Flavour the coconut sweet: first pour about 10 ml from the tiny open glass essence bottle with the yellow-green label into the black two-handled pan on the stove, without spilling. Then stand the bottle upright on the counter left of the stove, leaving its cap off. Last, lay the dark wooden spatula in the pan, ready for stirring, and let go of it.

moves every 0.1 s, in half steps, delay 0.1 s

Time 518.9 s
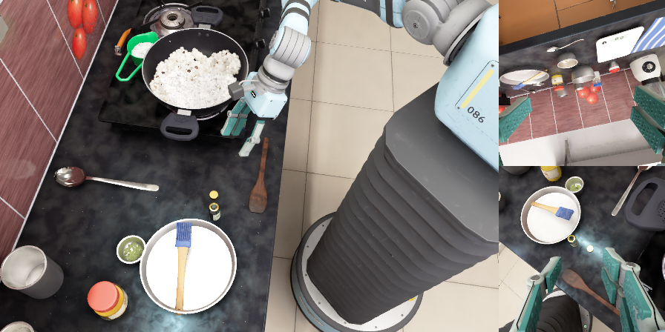C561 R501694372462587468454512588054e541649448 L555694231414550512474479406120e648678264

R509598491499484516500
R501598485496486518500
R492592480495488522500
R484576473495490522500
R478558472494492519500
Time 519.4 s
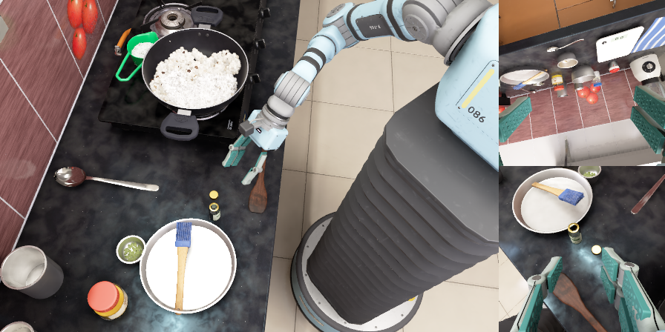C561 R502721368454579459440506579052e564676439 L555694231414550512474479406120e648678264

R478542472494492517500
R482530477496492513500
R489514488
hold
hold
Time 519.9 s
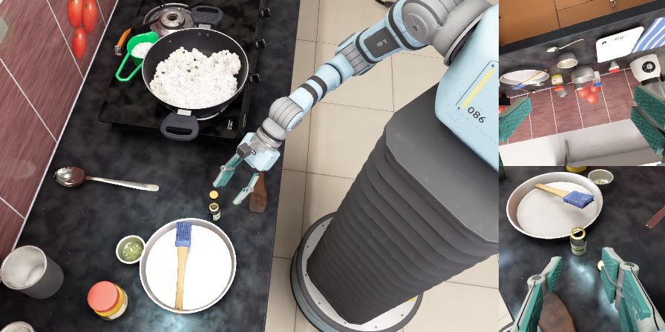C561 R497731361448570452434501575052e571684429 L555694231414550512474479406120e648678264

hold
hold
hold
hold
hold
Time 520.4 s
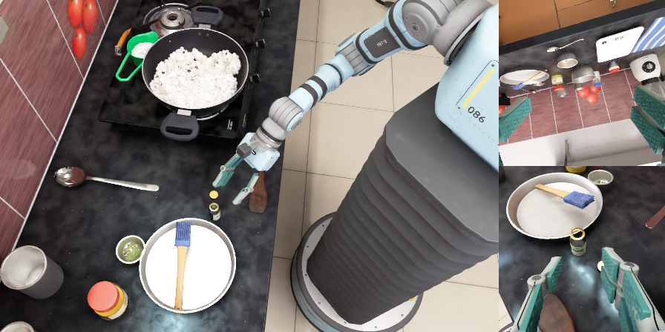C561 R497731361447570452434501575052e571684429 L555694231414550512474479406120e648678264

hold
hold
hold
hold
hold
